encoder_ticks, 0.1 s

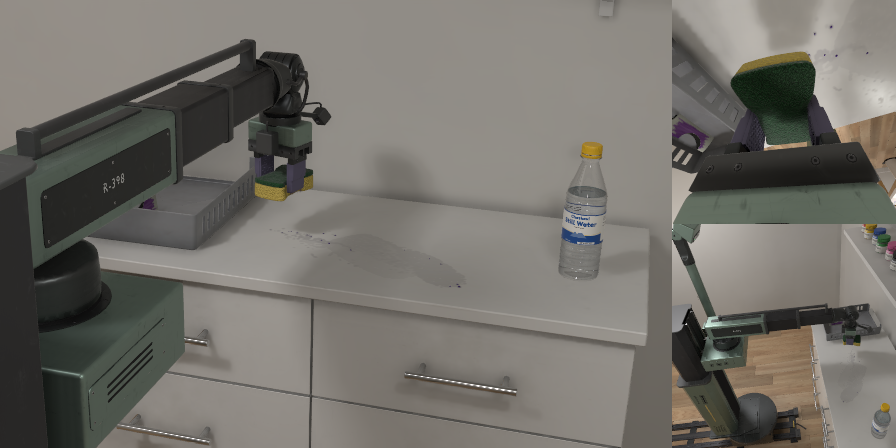R joints 3 150 150 0 -90 13, 750 -38 102, 0 -1 -100, -27 -96 1, 50. Torso joints 695. Base. Camera -842 -580 646, 90 25 -35, 28 -96 2
2082,150,150,2044,1026,2192,50,695,0,0,2048

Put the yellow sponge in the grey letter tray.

2082,150,150,2043,1026,2192,48,694,0,0,2048
